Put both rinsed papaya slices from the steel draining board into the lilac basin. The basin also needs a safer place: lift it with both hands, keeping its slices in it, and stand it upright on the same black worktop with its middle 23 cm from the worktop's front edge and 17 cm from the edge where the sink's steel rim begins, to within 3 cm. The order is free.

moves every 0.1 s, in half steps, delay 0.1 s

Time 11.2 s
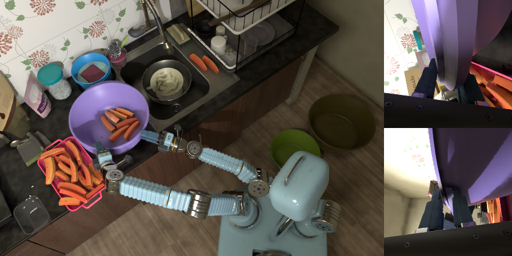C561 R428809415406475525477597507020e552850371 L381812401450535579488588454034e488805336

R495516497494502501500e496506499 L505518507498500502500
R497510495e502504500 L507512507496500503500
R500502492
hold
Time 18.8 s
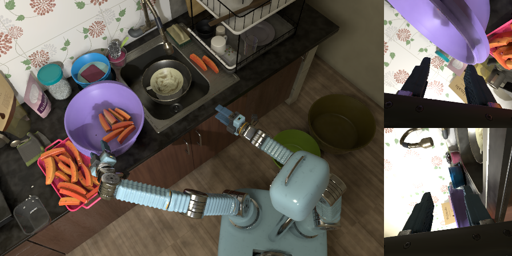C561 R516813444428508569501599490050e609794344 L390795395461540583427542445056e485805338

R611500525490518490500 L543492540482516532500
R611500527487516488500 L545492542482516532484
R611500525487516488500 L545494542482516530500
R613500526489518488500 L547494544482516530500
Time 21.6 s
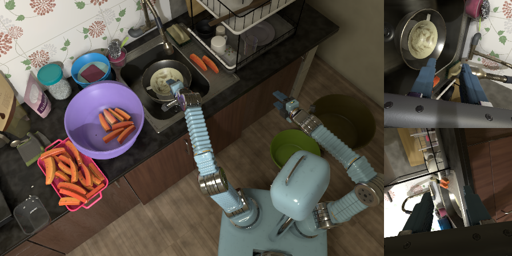C561 R576815458457536583515593468050e645794342 L461802473460554574480416550040e502796356

L545518552481522528500
L545518552481520528500
L547518550481520528500
L547520550483522528500
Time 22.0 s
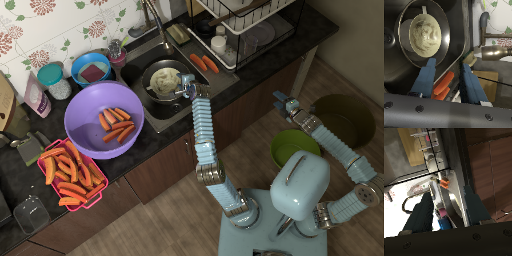C561 R576815459457536583515593468050e645794342 L470806484459556572502421562040e500797364

L545520550483522528500
L545520552481522528500
L545520552481520528500
L545520552483520528500
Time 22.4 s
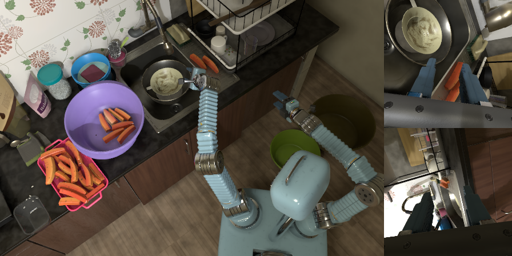C561 R576815459457536583515593468050e645794342 L479811495459558571528434570040e499799375

L544522556483522528500
L543522561481522528500
L541524563481522528500
L540526567483522528500
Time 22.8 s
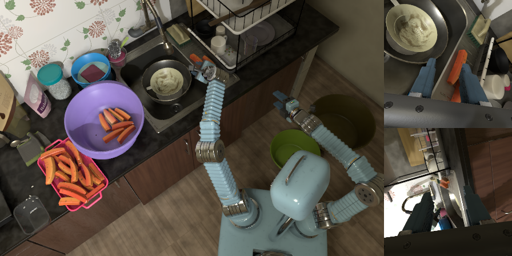C561 R576815459457536583515593468050e645794342 L488817508458559569551453572040e501803389

L537526572483522528500e519544586
L535528573483522526500
L527526564486518521500
L522516547491514516500
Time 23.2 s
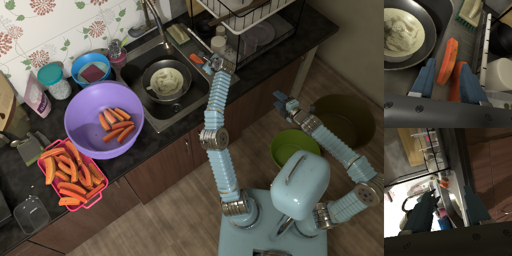C561 R576815459457536583515593468050e645794342 L496824525457561567571476567040e507814411

L511504524496508509500
L504498507
hold
hold
L488502513502502510500
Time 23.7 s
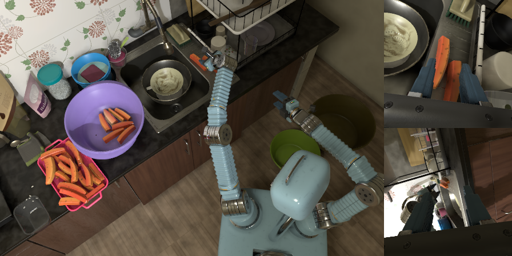C561 R576815459457535583515593468050e645794342 L497825528458560567574480564040e509817415

L475506527502502518500
L465512540503502524500
L462512542504504528500
L460514543504504528500
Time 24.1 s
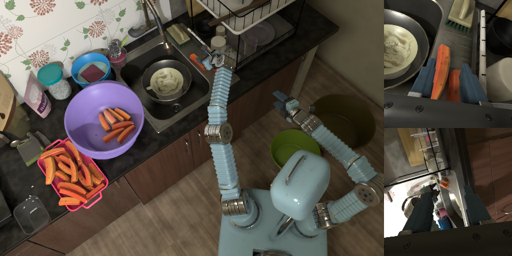C561 R576815459457536583515593468050e645794342 L491828535451553569577490563040e511822420

L465514540505504524500
L475518529503502516500
L484520520
L489522515
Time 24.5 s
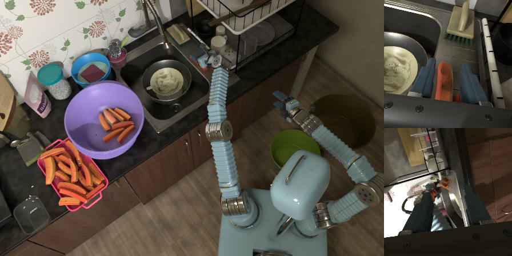C561 R576815459457536583515593468050e645794342 L485832542445545570579500561040e511826424

L490522510
L487512498500500500500
L489502488498500498500
L496498478495500495500
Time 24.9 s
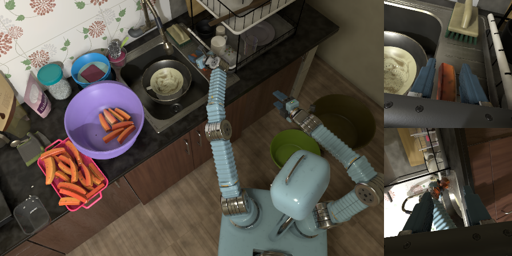C561 R576815459457536583515593468050e645794342 L482837544445545570579500561040e510828425

L505500475490498492500
L511502473488498490500
L517504472486498491500
L519504472488498490500
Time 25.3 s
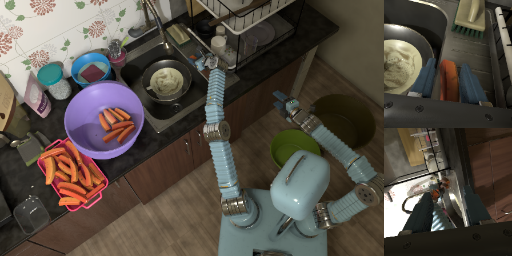C561 R576815459457536583515593468050e645794342 L483838539447553566578500562040e509826423

L518502476490498492500
L511500484493498495500
L505498493
hold
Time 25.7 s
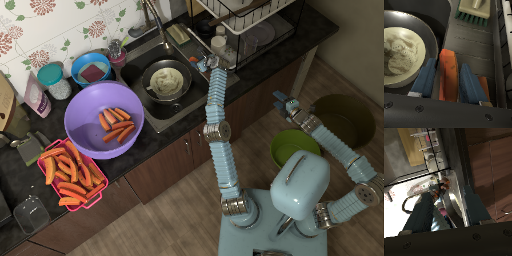C561 R576815459457535583515593468050e645794342 L486839535449560562577500563040e509825422

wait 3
L500496498
hold
L500496498
hold
hold
L501496496
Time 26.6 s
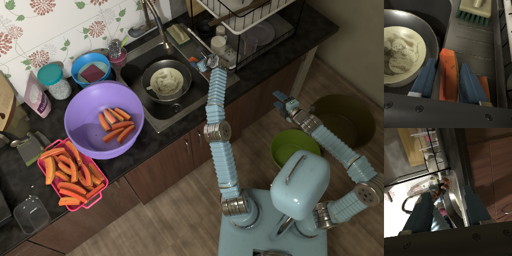C561 R576815459457535583515593468050e645794342 L485839536449560562577500563040e509825422

L505496493
L508496490
L510496490
L510494490498500500500
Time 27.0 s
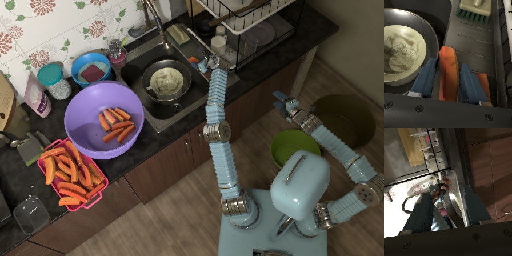C561 R576815459457535583515593468050e645794342 L487839534449560562577500563040e509823421

L510496490
L507498493
L501500496
L500502498
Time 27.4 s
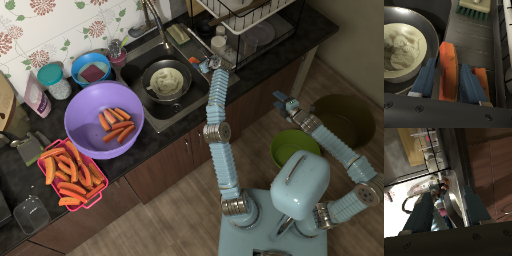C561 R576815459457535583515593468050e645794342 L488839533449560561577501563040e509823420

L500502498
L502502498
L502502498
L502496498
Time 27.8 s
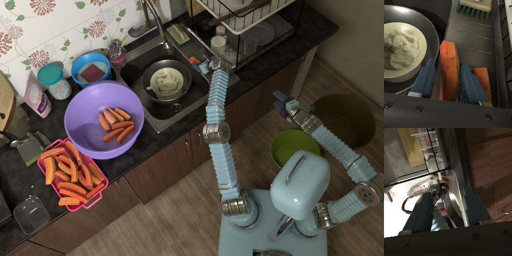C561 R576815459457535583515593468050e645794342 L488840533449560562577501563040e508822420

hold
hold
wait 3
L502496498500502500484
hold
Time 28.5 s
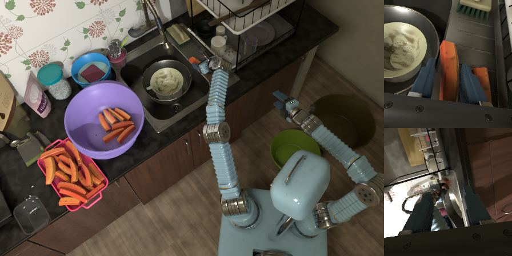C561 R576815459457535583515593468050e645794342 L488840533449560562578501563040e508822420

hold
hold
hold
hold
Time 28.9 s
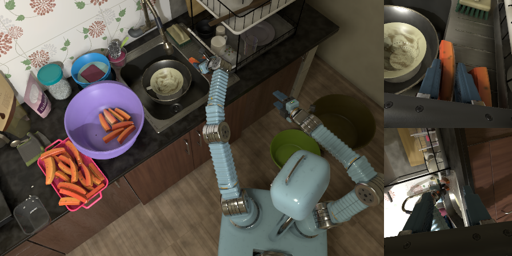C561 R576815459457535583515593468050e645794342 L488840533450560562578501563026e508822419

L502494498
L505480493
L509462486
L513446475
L513444463498498498500
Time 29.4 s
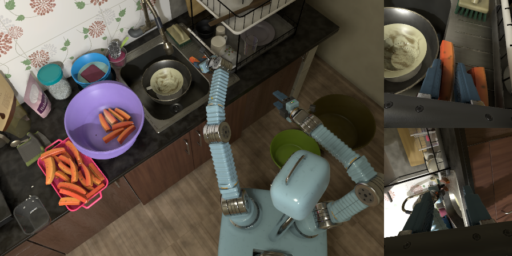C561 R576815459457536583515593468050e645794342 L489835531450560562578501563025e509820418

L504448438497496496500
L491452416495494495500
L469454406495488495500
L451456410497486496500
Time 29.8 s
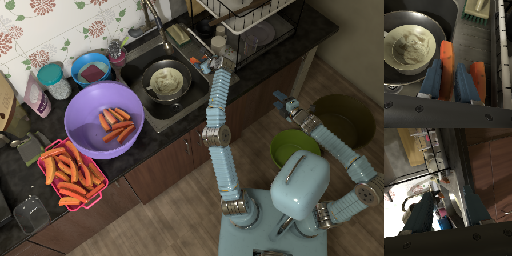C561 R576815459457535583515594468050e645794342 L489825518449563559576500565025e506811406

L436458415498484498500
L429458418498482498500
L429458420498482498500
L429458420498482498500
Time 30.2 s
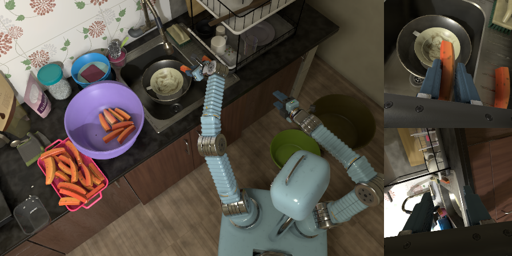C561 R576815459457535583515593468050e645794342 L477818502444564553569500573025e502806396

L429458420500482498500
L429458420500482498500
L429458420498482498500
L429458420498482500500
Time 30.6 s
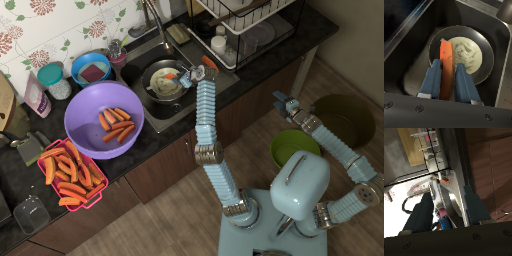C561 R576815459457535583515593468050e645794342 L462810486439566545559500581025e499802386

L425462423500482500500
L422466428500482502500
L417470433500484502500
L413474434501484504500
